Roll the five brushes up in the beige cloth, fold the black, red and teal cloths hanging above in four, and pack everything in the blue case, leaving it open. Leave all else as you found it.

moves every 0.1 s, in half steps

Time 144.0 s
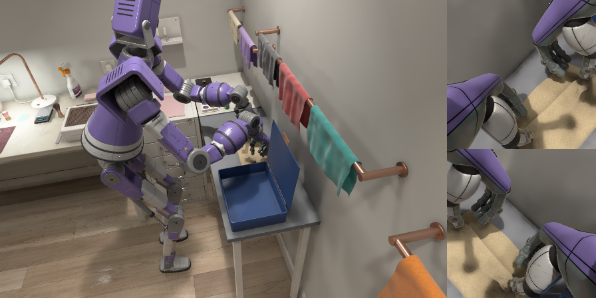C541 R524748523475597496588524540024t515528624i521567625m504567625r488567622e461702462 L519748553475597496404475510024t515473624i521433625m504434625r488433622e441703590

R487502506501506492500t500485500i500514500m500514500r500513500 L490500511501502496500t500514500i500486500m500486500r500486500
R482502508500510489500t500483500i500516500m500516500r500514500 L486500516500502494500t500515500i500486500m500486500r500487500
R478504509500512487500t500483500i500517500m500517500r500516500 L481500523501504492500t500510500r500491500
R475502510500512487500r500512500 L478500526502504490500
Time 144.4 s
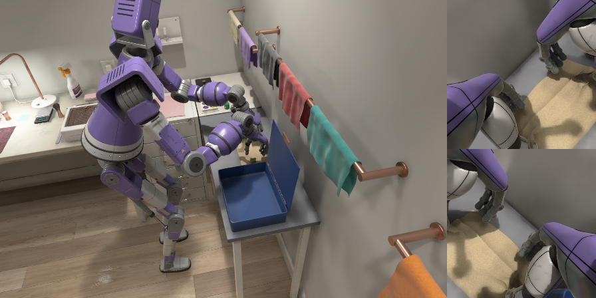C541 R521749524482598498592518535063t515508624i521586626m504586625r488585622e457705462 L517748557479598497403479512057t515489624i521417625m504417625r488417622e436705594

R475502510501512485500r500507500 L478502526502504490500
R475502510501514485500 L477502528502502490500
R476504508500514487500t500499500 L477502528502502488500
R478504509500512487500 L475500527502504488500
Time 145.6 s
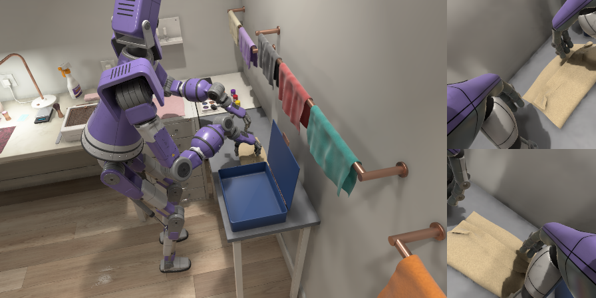C541 R513753529499600500598501518075t515502624i521592625m504592625r488592622e443711464 L505749572499600500402499518059t515491624i521416625m504416625r488416622e413704609

R499514502
R500514500
R500516500 L500500500
R500514500
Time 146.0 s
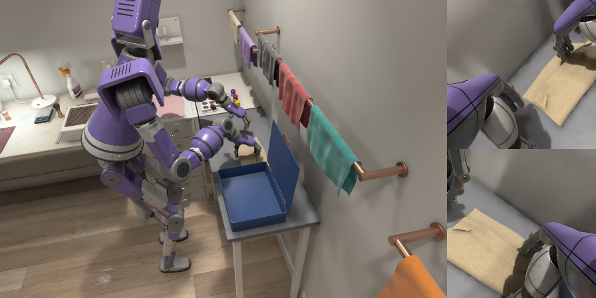C541 R513756529500600500599500517075t515502624i521592625m504592625r488592622e442712465 L504749573500600500402500519059t515491624i521416625m504416625r488416622e413704610

R500514500
R500514500
R500510500
R500506500
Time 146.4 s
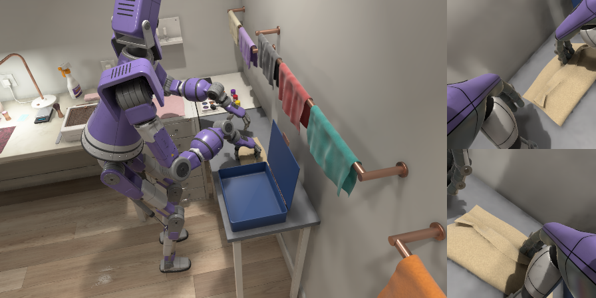C541 R513759529499600500599501517075t515502624i521592625m504592625r488592622e442712465 L504749573500600500402500519059t515491624i521416625m504416625r488416622e413704610

hold
hold
hold
hold
R498500499t500503500i500498500m500498500r500499500
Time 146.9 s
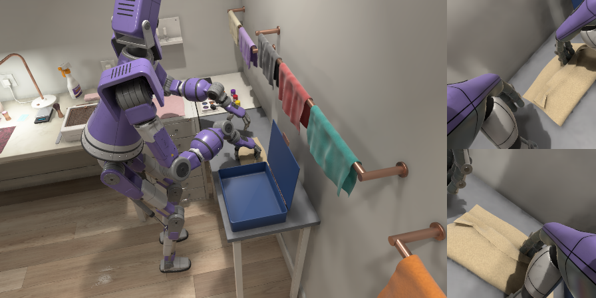C541 R513759529500600500599500517075t515502624i521592625m504592625r488592622e442712465 L504749573500600500402500519059t515491624i521416625m504416625r488416622e413704610

Rt500508500i500493500m500492500r500493500
R496500499t500513500i500488500m500488500r500489500
R494500498t500512500i500488500m500488500r500489500
R494500500t500503500i500498500m501500500r500495500
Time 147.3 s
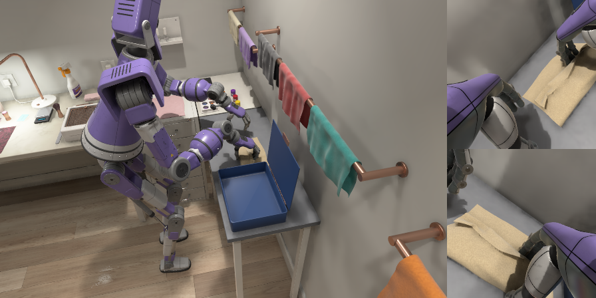C541 R512759529500600500599500517061t515508624i521584625m504583625r488582622e441712464 L504749573500600500402500519059t515491624i521416625m504416625r488416622e413704610

R494502500t501509500i499497500m501499500r500498500
R496500501t501509500i499496500m500498500r500496500
R494500498t500509500
R494500498t500509499i500493500m500495500r500496500
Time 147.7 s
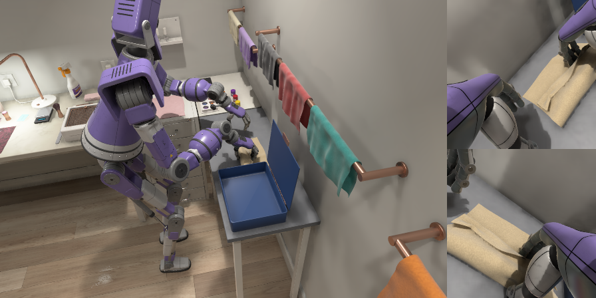C541 R511759529500600500599500517049t515516625i521581626m504580625r488577622e441712464 L504749573500600500402500519059t515491624i521416625m504416625r488416622e413704610

R492502497t500509498i500492499r500496500
R492502499t500506499i500494499r500496500
R492504499m500496499r500498499
Rt500504500i500496500m500496500r500498499
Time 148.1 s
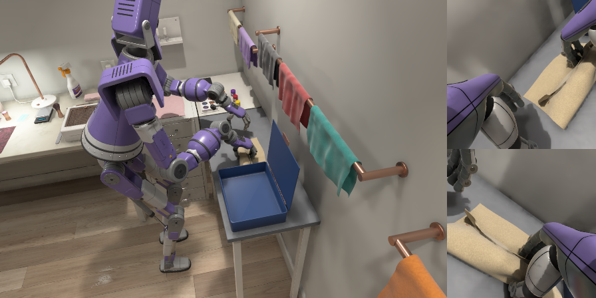C541 R509759528500600500599500517038t515522624i521575625m504576625r488573622e440712464 L504749573500600500402500519059t515491624i521416625m504416625r488416622e413704610

R496500499t500505500i500495500m500496500
R498500499
Rm500497500
Rt500502500
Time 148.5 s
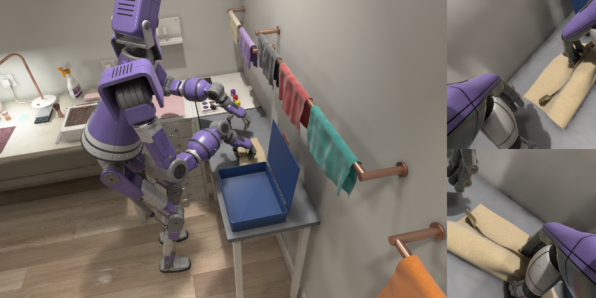C541 R509759528500600500599500517035t515524624i521573625m504573625r488572621e439712463 L504749573500600500402500519059t515491624i521416625m504416625r488416622e413704610

hold
Rt500501500i500498500r500501500
hold
Rt500501500
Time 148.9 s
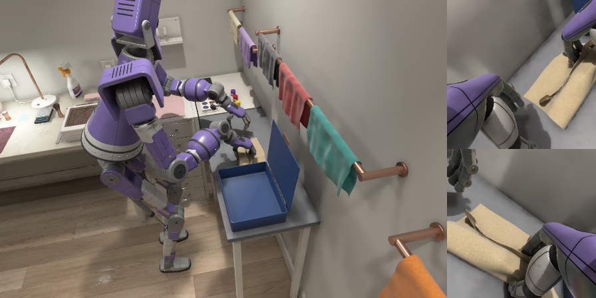C541 R509759528500600500599500517035t515522624i521572625m504573625r488573621e439712463 L504749573500600500402500519059t515491624i521416625m504416625r488416622e413704610

hold
Rt500501500
Rr500501500
hold
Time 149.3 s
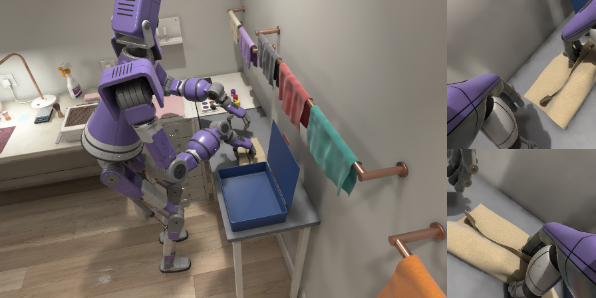C541 R509759528500600500599500517036t515522625i521572625m504572625r488573621e439712463 L504749573500600500402500519059t515491624i521416625m504416625r488416622e413704610

hold
hold
hold
Ri500499500
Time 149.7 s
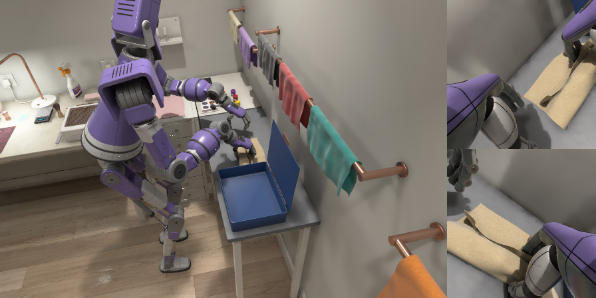C541 R509759528500600500599500517036t515521625i521572625m504572625r488574621e439712463 L504749573500600500402500519059t515491624i521416625m504416625r488416622e413704610

hold
hold
hold
hold
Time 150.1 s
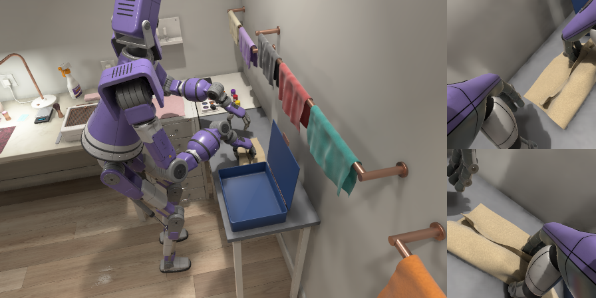C541 R509759528500600500599500517036t515521625i521572625m504572625r488574621e439712463 L504749573500600500402500519059t515491624i521416625m504416625r488416622e413704610

hold
hold
hold
hold
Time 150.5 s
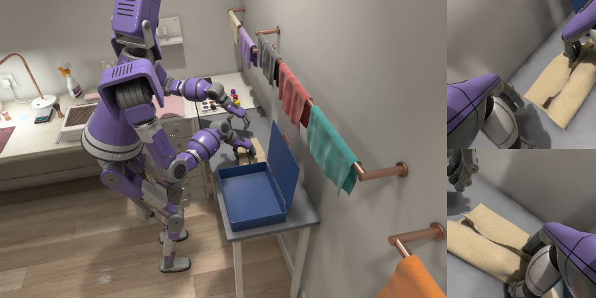C541 R509759528500600500599500517036t515521625i521572625m504572625r488574621e439712463 L504749573500600500402500519059t515491624i521416625m504416625r488416622e413704610

hold
hold
hold
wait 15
R498500499499500502500t500503500i500498500 L498500499
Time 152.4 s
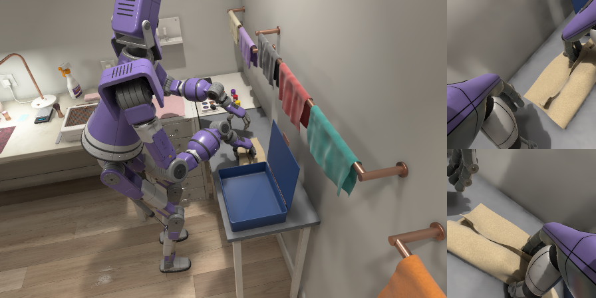C541 R509759528499600500599501517036t515521625i521572625m504572625r488574621e439712463 L504749573500600500402500519059t515491624i521416625m504416625r488416622e413704610

R496498501498500506500t501508498i500496499m500497499
R494496500498500510500t501510498i500494499 L494500498
R494498500498500512500e516494504 L492500499
R494500498497500514500t500506499i500496499 L488498498
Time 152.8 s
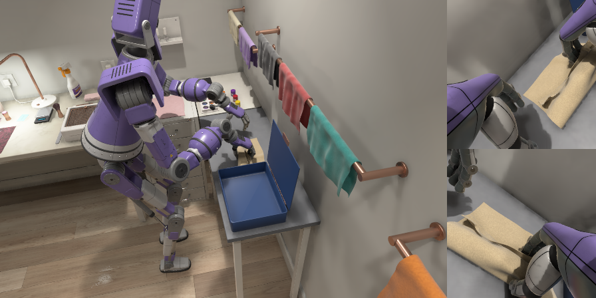C541 R508758528493600499598507517031t515525624i521571625m504571625r488574621e441712464 L503749572500600500402500519059t515491624i521416625m504416625r488416622e412704610

R494500498496500516500 L489498496
R491500497496500516500 L487500495
R491498497498502516500 L486500497
R492496499498500518500i500497500 L486498497
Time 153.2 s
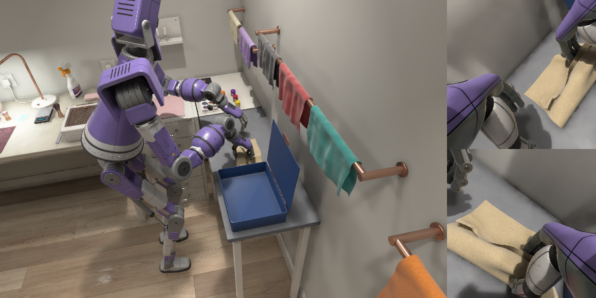C541 R505758528482598497597519516027t515527623i521569625m504570624r488574621e443711465 L500749572500600500402500519059t515491624i521416625m504416625r488416622e410704610

R494496500498500518500t500504499i500497500m500499500 L489498496
R494496500496500518500e523494508 L488500498
R492496499495500519500m500498500e528490504 L486500497
R492496499496500522500t500502500i500498500e535486502 L486498497
